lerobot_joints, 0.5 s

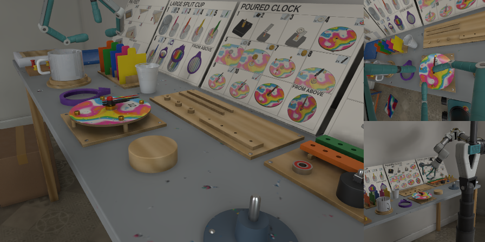R joints 105 21 -108 131 -128 63 69, 411 101 198, 48 38 -79, -41 -69 -59, 44, tips 0 -29 167, 24 14 168, -24 14 168. Torso joints 424. Camera 179 -519 284, 53 75 -39, 82 -58 0
{"j1.pos": 105.5, "j2.pos": 21.0, "j3.pos": -107.8, "j4.pos": 131.1, "j5.pos": -127.7, "j6.pos": 62.9, "j7.pos": 68.7, "grip.pos": 25, "thumb_x.pos": 0.0, "thumb_y.pos": -28.5, "thumb_z.pos": 167.1, "index_x.pos": 24.4, "index_y.pos": 14.2, "index_z.pos": 167.7, "middle_x.pos": -24.3, "middle_y.pos": 14.1, "middle_z.pos": 167.6, "t1.pos": 423.5}

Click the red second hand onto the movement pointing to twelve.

{"done": true}
